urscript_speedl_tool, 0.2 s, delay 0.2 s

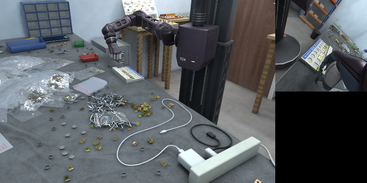R -121 467 1309, 0 100 1, 46 1 -89, 3, tips 15 27 90, 15 48 91, 5 37 57, -8 35 50, -18 34 46. Base. Camera 512, 0 45 89, 100 -1 0

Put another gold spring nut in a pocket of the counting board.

speedl(in_tool([0.004, 0.057, 0.052, 0.00, 0.00, 0.00]), a=5)
rq_move(255)
set_thumb([0.000, 0.000, 0.000])
set_index([0.000, 0.000, 0.000])
set_middle([0.000, 0.000, 0.000])
set_ring([0.000, 0.000, 0.000])
set_little([0.000, 0.000, 0.000])
set_base([0.000, 0.000, 0.00])
